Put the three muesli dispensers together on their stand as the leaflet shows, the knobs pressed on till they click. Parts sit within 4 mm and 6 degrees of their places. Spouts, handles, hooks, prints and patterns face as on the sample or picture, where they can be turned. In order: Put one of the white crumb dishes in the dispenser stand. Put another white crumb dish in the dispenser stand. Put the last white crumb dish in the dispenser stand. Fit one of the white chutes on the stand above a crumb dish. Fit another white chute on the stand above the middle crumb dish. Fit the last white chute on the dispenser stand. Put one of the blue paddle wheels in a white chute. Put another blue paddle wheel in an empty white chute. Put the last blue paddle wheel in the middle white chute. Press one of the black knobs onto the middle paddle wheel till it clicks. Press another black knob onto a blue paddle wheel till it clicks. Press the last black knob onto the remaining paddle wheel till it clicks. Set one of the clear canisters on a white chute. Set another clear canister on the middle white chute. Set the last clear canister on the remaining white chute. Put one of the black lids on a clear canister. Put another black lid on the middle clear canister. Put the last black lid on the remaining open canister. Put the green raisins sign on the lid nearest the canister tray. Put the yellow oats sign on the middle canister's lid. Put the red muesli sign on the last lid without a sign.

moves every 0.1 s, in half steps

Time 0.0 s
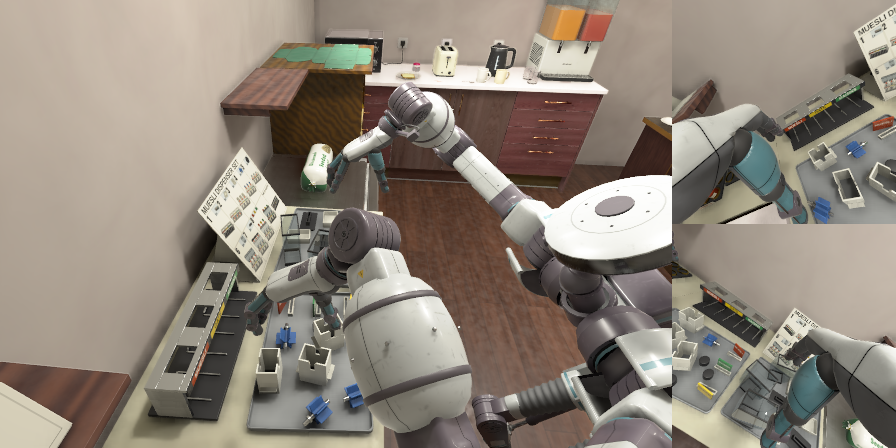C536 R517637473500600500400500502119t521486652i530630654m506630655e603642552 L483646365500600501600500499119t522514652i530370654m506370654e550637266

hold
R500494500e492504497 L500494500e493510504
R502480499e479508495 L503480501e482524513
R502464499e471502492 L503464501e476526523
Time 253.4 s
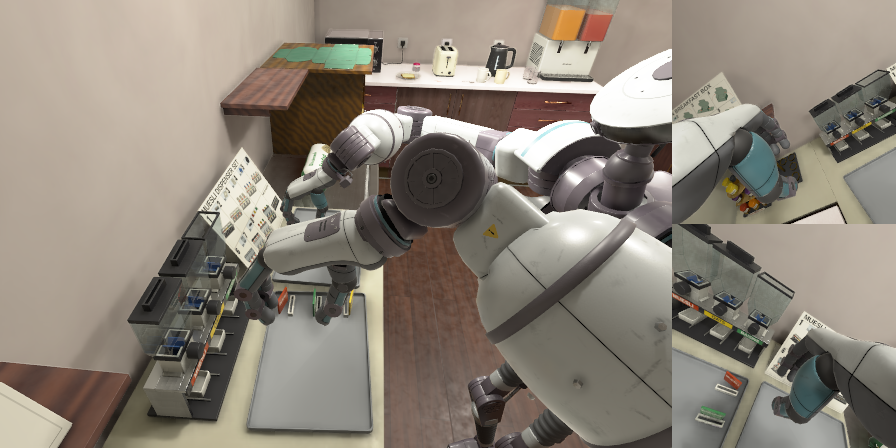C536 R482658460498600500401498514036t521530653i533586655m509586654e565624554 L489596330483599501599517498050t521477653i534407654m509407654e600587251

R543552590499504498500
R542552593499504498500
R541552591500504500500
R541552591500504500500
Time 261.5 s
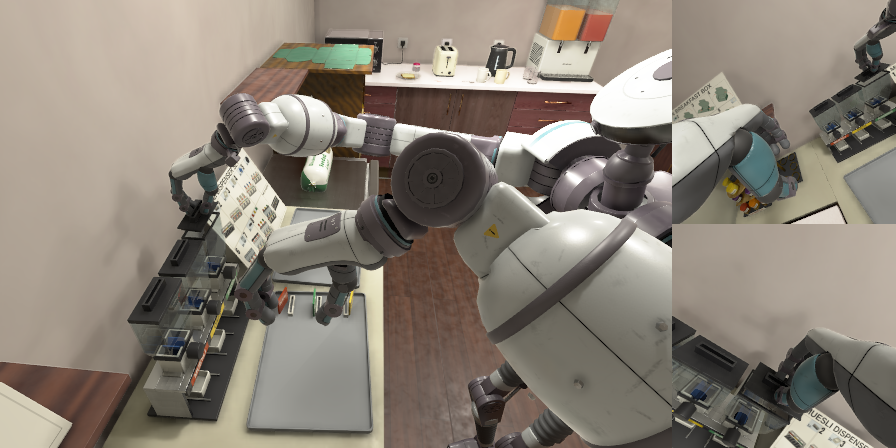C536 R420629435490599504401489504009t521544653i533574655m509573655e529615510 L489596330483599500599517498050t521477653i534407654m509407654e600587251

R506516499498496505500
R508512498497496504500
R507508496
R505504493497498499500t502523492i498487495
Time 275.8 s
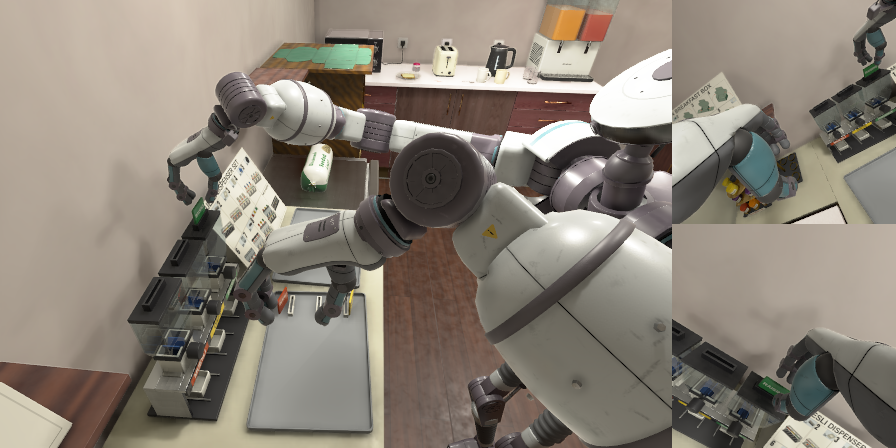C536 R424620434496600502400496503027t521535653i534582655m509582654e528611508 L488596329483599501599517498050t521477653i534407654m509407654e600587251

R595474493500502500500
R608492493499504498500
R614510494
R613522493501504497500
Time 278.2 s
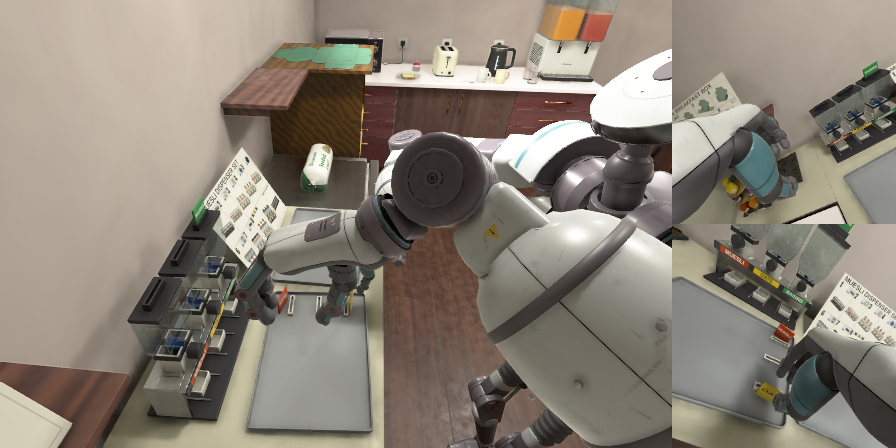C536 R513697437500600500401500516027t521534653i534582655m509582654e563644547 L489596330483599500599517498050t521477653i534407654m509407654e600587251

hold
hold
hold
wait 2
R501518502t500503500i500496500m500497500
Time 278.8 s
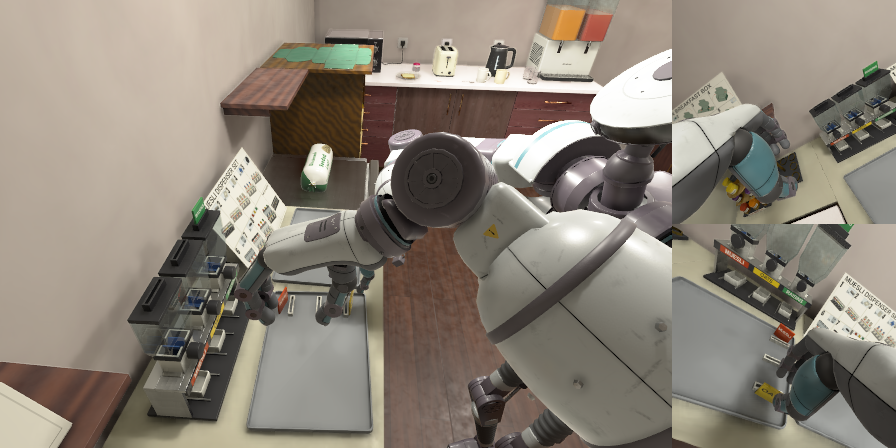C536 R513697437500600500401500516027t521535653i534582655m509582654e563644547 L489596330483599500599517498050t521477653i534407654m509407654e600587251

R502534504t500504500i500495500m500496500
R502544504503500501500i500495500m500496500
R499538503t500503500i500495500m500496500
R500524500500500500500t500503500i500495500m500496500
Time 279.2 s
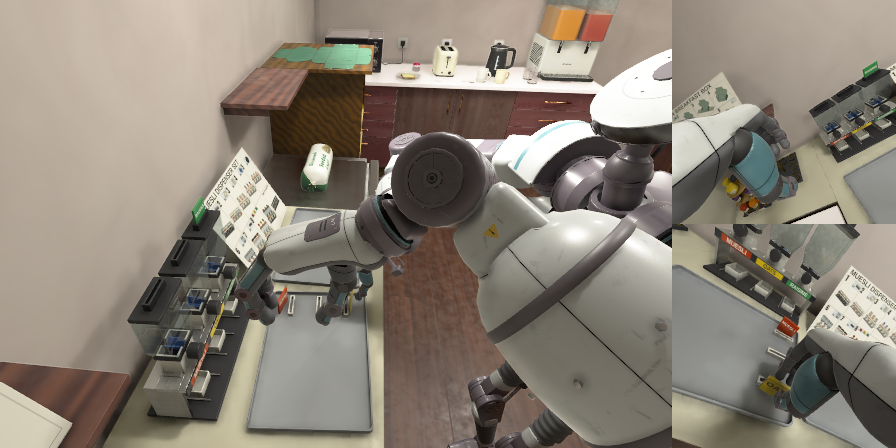C536 R513706437500600501401500516017t522539653i534575655m509577654e564647547 L489596330483599500599517498050t521477653i534407654m509407654e600587251

R500510500i500494500m500496501
Rt500503500i500494499m500496500
Rt500503501i500494500m500495500
Rt500503501i500495500m500494500
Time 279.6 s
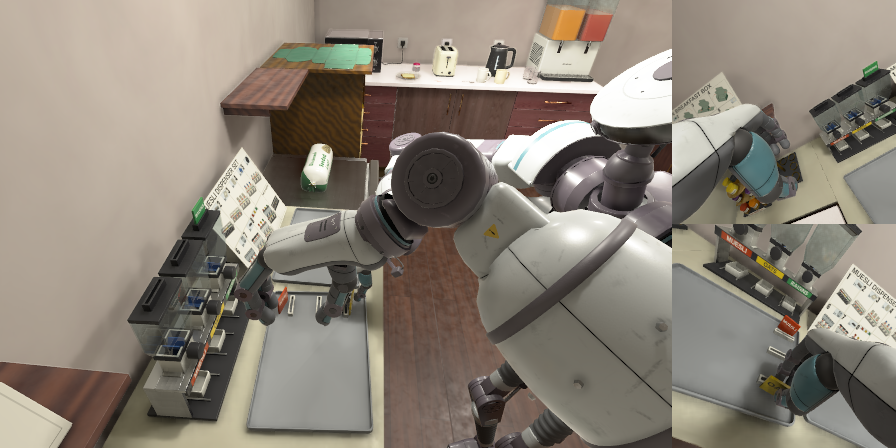C536 R513706437500600500401500516008t522542653i534569655m509571655e564647547 L489596330483599500599517498050t521477653i534407654m509407654e600587251

Rt500504500i500496500m500495500
Rt500506500i500496500m500495500
Rt500502499i500499499m500499499
R500496500t501514495i498493497m499494496
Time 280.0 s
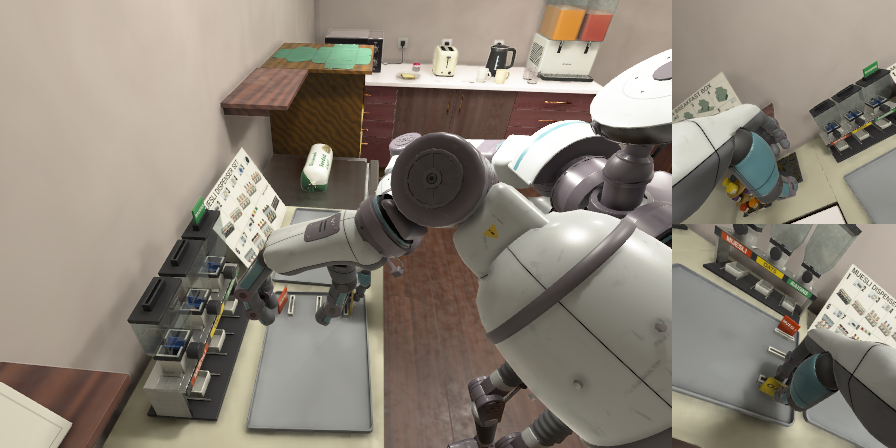C536 R513706437500600500401500516003t522544654i534566655m509568655e564647547 L489596330483599500599517498050t521477653i534407654m509407654e600587251

R500478500t503526489i497488494m499489493
R497454499t504534485i496483493m498485492
R488430495501500502500
R476416488502498504500
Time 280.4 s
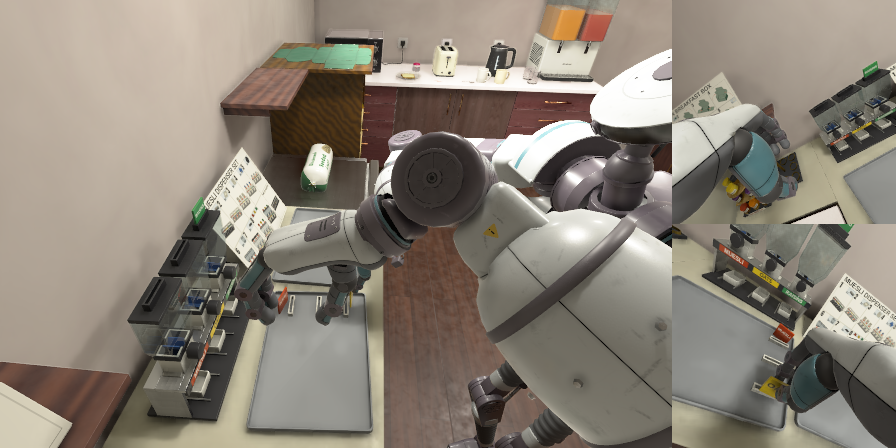C536 R512695437499600500401499516000t521546653i535565654m507566653e563644547 L489596330483599500599517498050t521477653i534407654m509407654e600587251

R453414477501498506500
R433420469502498508500
R422424465502496508500
R422424465503496510500e450474458
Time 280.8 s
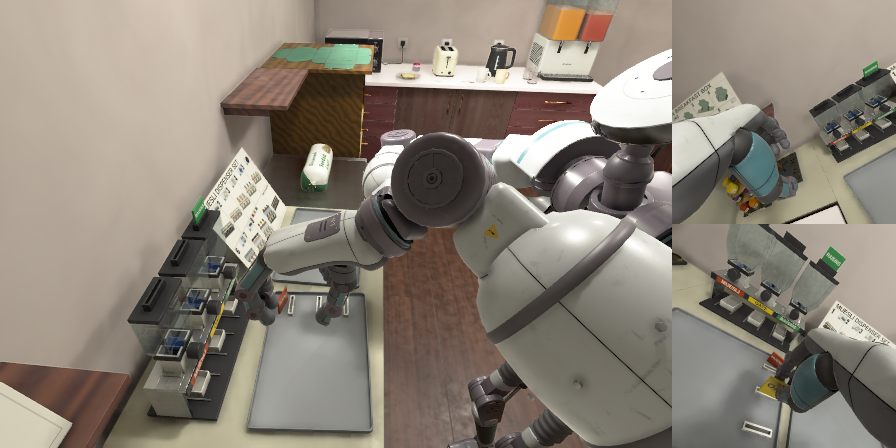C536 R498679430494600501401494513000t521546653i535565654m506566654e554640540 L489596330483599500599517498050t521477653i534407654m509407654e600587251

R424424464503496510500e450470458
R424424464504496512500
R425422466504496512500
R423424467503496510500
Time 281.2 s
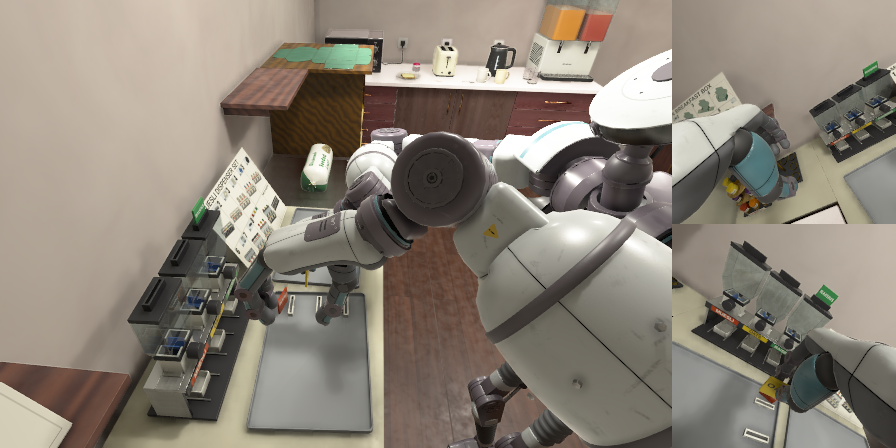C536 R482663423487599504402486510000t521546653i535565654m506566654e544634531 L489596330483599500599517498050t521477653i534407654m509407654e600587251

R422424465501496511500
R422424465501496511500
R423424467502496513500i495483492
R421426468502498513500
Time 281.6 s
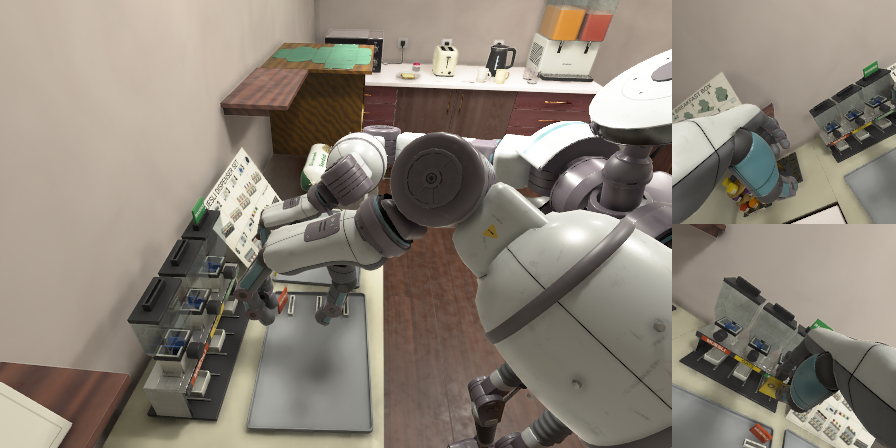C536 R466647416480598505402479507000t521546653i535564654m506566654e536628521 L489596330483599500599517498050t521477653i534407654m509407654e600587251

R419430469502498513500
R416432471502496513500
R412436472502496513500
R410436476501496511500
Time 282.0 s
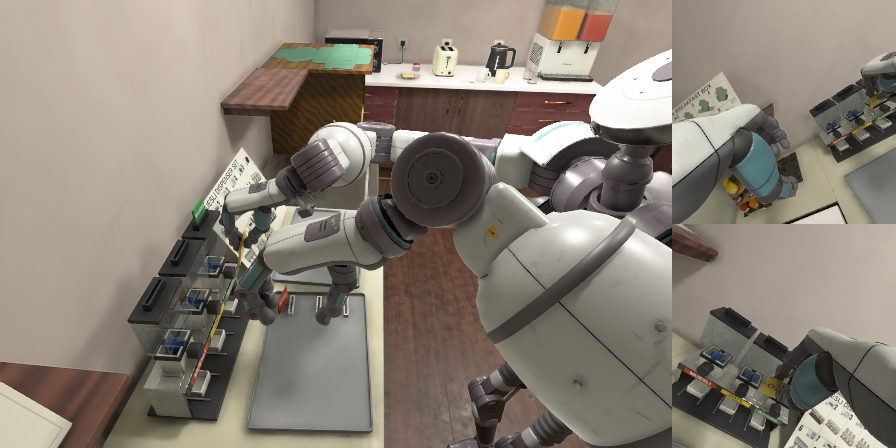C536 R448633410473596506404472505000t521546653i535564654m506567654e530621511 L489596330483599500599517498050t521477653i534407654m509407654e600587251

R410438476501496511500
R408440477502496513500
R408442477502496513500
R411448480502496513500
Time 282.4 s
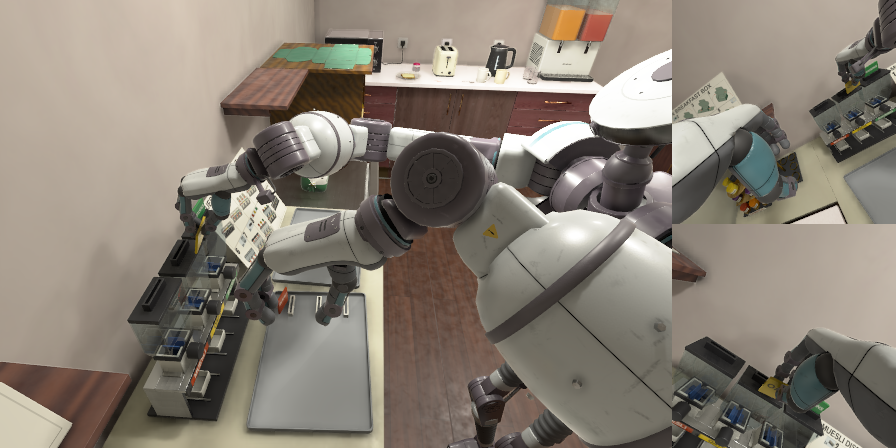C536 R428620405467594506406466502000t521546653i535564654m506567654e525614501 L489596330483599500599517498050t521477653i534407654m509407654e600587251

R436478485501496511500
R462508492i494483492
R484518499
hold
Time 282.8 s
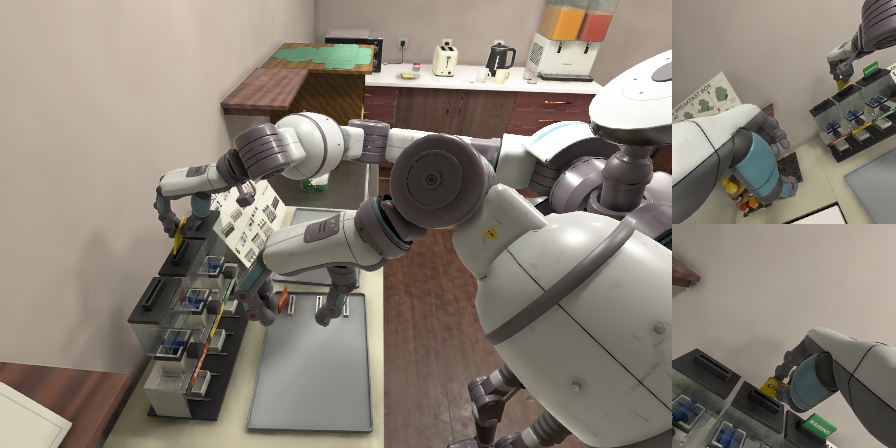C536 R421620403463593506407463501000t521546653i536564654m506567654e523613496 L488596330483599500599517498050t521477653i534407654m509407654e600587251

R500500500i493482491
hold
hold
hold
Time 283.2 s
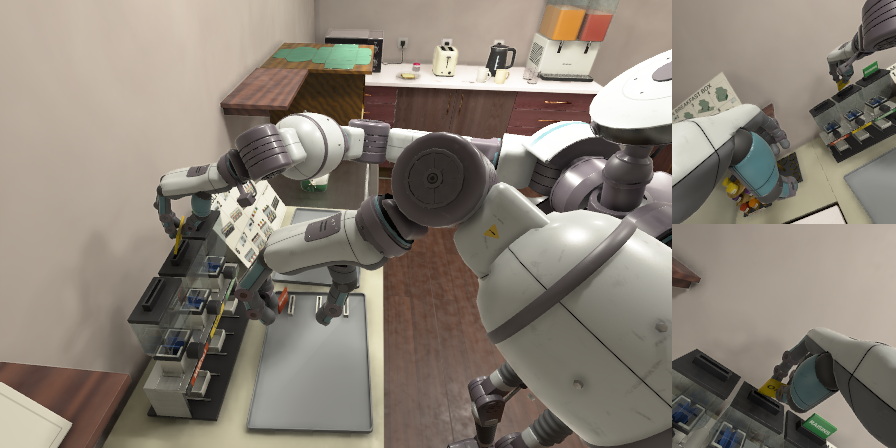C536 R421620403463593506407463501000t521546653i538562653m506567654e523613496 L489596330483599500599517498050t521477653i534407654m509407654e600587251

hold
Ri490483491m501485492
hold
hold
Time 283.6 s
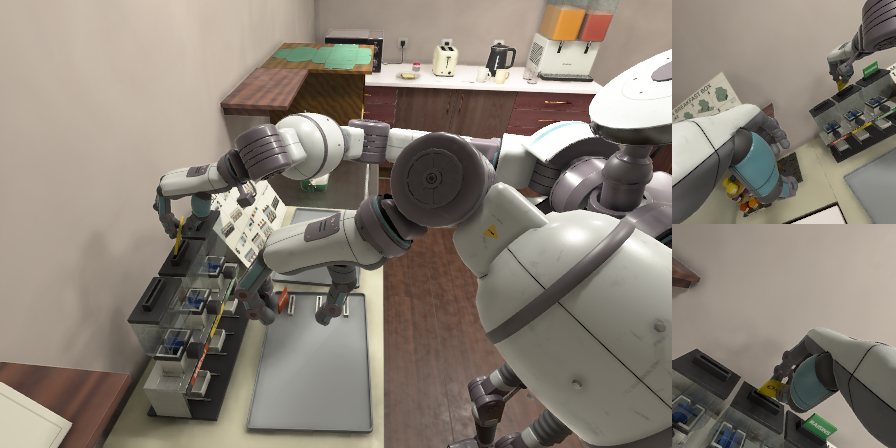C536 R421620403463593506407463501000t521546653i538562653m509567654e523613496 L489596330483599500599517498050t521477653i534407654m509407654e600587251

R500502500498502501500
R500506500497506504500t506533485i490482490m498486492
R500508500497508504500
R500506500498508501500
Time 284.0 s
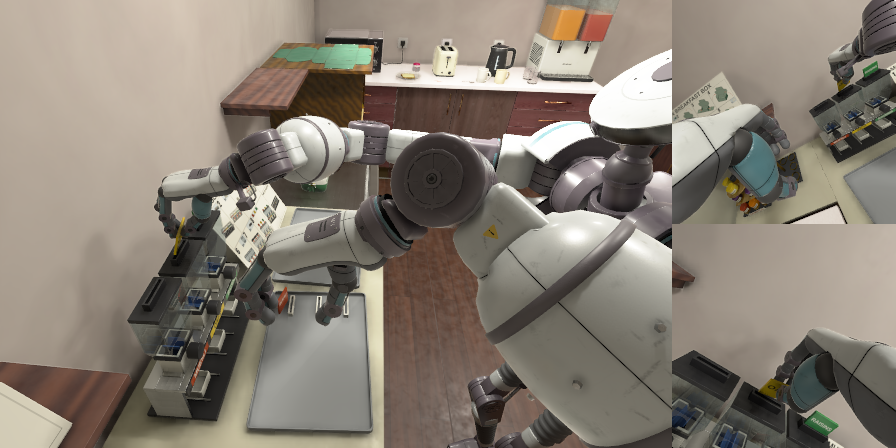C536 R421621403461592506408461505000t519546652i533563653m508567654e523614496 L489596330483599500599517498050t521477653i534407654m509407654e600587251

R500506500498506501500t508533485i495483491m499485492
R500506500496506502500
R501508502497508504500
R501506502497508504500t508532486i497483492
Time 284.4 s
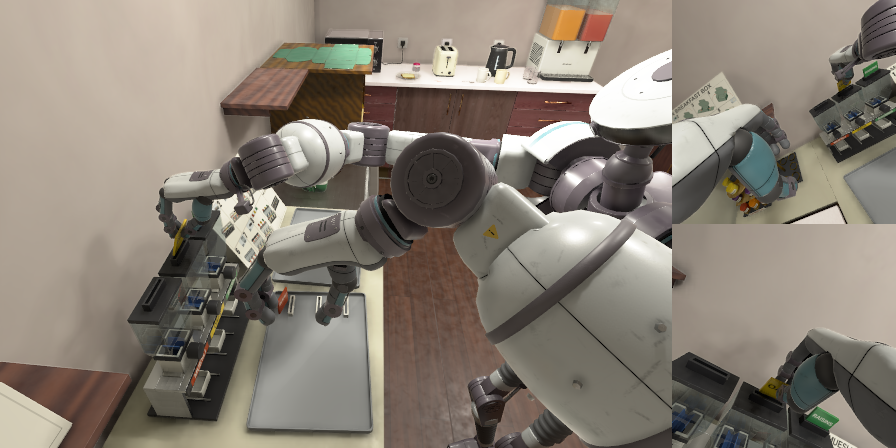C536 R421622404460592506409460510000t520547652i532564654m509567654e523615495 L489596330483599500599517498050t521477653i534407654m509407654e600587251

R500508500496508502500
R499506498496506502500
R503504496498504501500
R505504493
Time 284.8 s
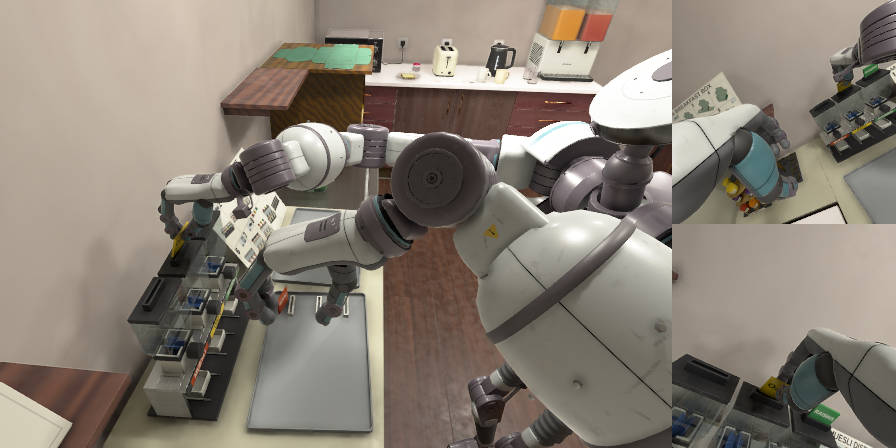C536 R421623403460591506410459515000t520547652i530565654m509566654e523616494 L489596330483599500599517498050t521477653i534407654m509407654e600587251

R502502495499502494500e496504488
R496502497500500487500
R488502499497500477500
R482502500496502470500
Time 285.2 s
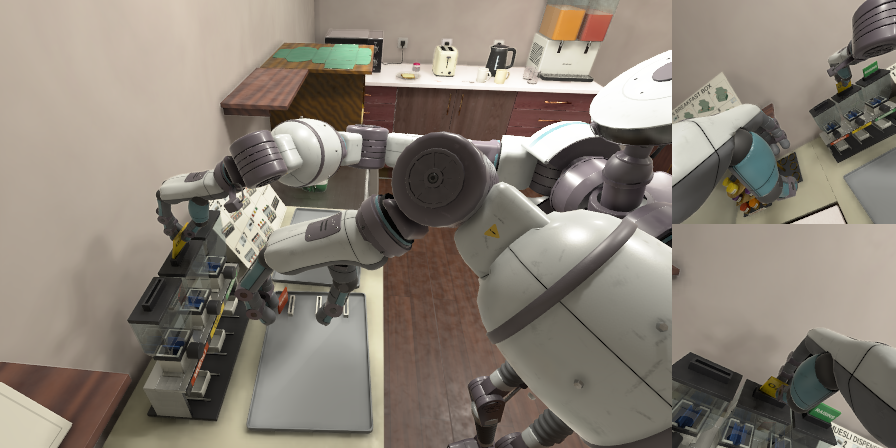C536 R421623403470595505406470516000t521547652i530565654m509566653e521615491 L489596330483599500599517498050t521477653i534407654m509407654e600587251

R479504502495502467500
R479508504495500467500
R481512503495500469500
R481516503496500475500
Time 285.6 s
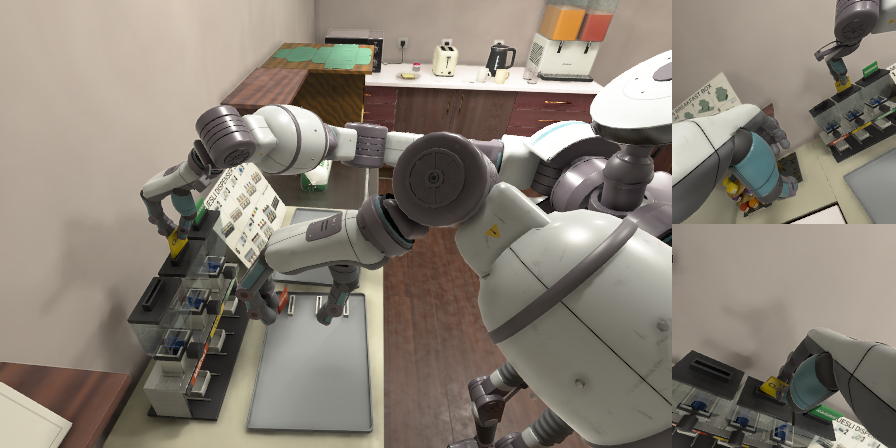C536 R418623403492600501402492517000t521547652i530565654m509566653e519610483 L489596330483599500599517498050t521477653i534407654m509407654e600587251

R486526503498500483500
R490534503
R492534502t505532486i500484493
R492534502
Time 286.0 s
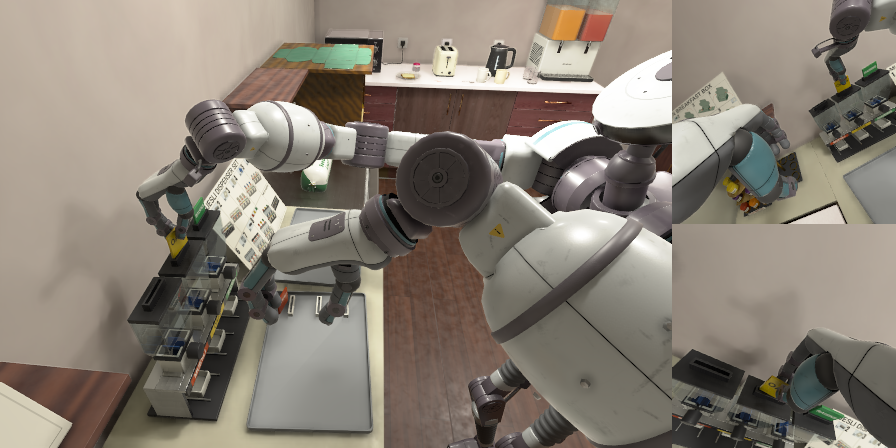C536 R418623404496600500402496517000t521547652i532565654m509566653e519609480 L490596330483599500599517498050t521477653i534407654m509407654e600587251

hold
hold
R497524499
R504516498
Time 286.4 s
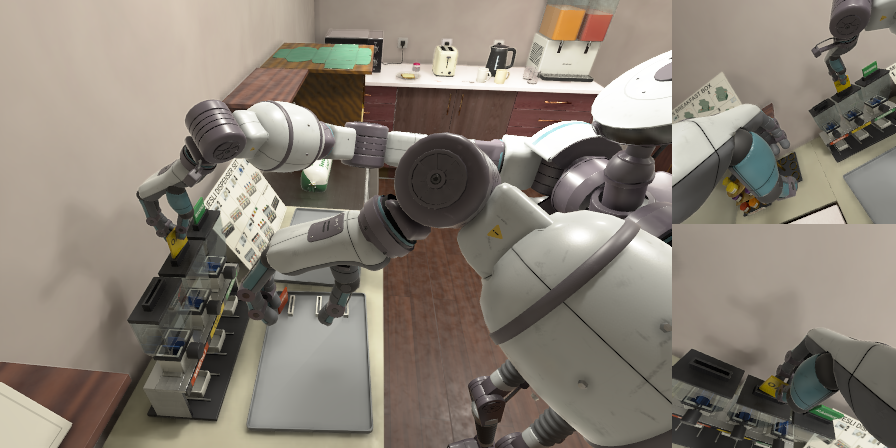C536 R418623404497600500402497517000t521547652i534565654m509566653e519609480 L489596330483599500599517498050t521477653i534407654m509407654e600587251

R506504499
R511494499
R513486498
R513480498
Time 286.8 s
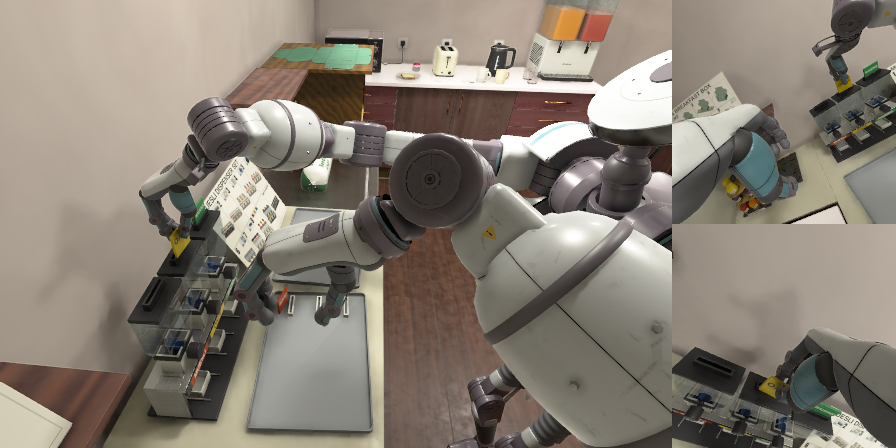C536 R420622403497600501402497517000t522547652i534565654m509566653e519608481 L488596330483599500599517498050t521477653i534407654m509407654e600587251

R509482500
hold
hold
hold
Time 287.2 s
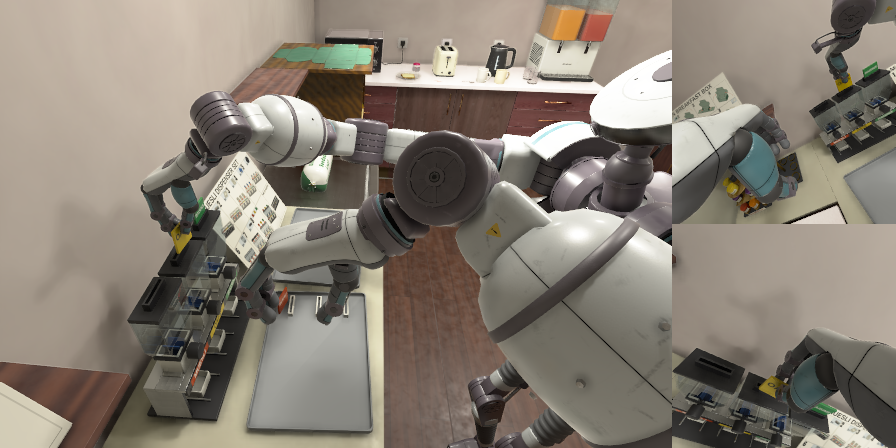C536 R421620403497600501402497517000t522547652i534565654m509566653e519607481 L489596330483599500599517498050t521477653i534407654m509407654e600587251

hold
hold
hold
hold
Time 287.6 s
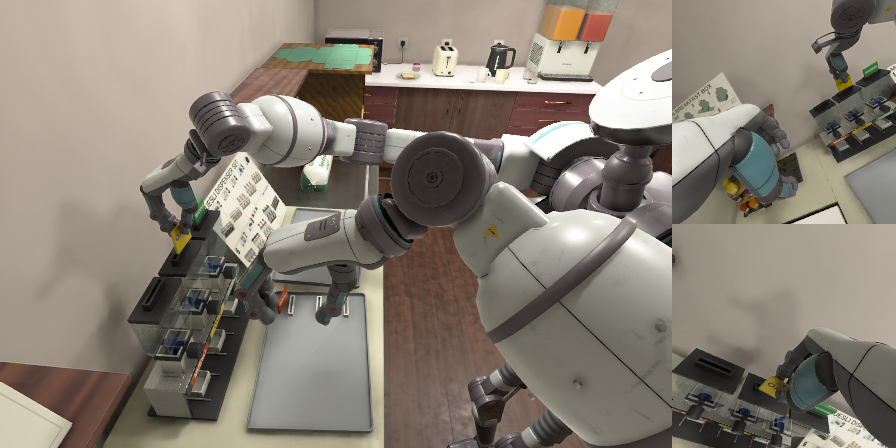C536 R421620403497600501401497517000t522547652i534565654m509566653e519607481 L489596330483599500599517498050t521477653i534407654m509407654e600587251

hold
hold
R498506501
R500504500
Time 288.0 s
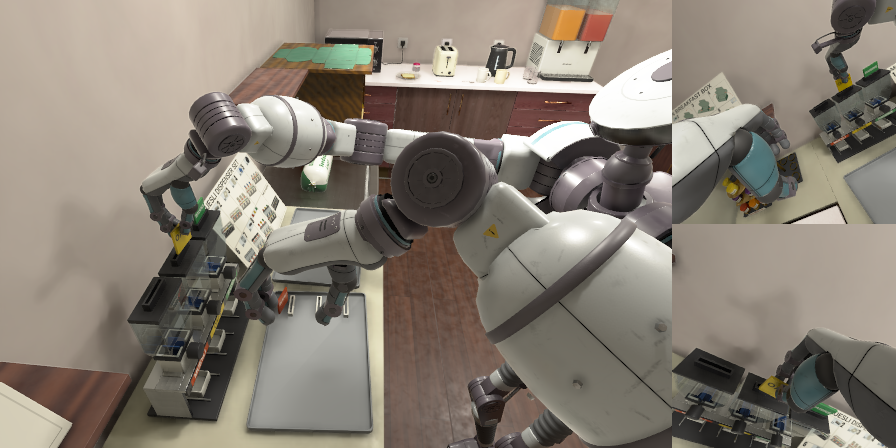C536 R421620404497600501402497517000t522547652i534565654m509566653e519607481 L489596330483599500599517498050t521477653i534407654m509407654e600587251

hold
hold
hold
R500502500502498508500
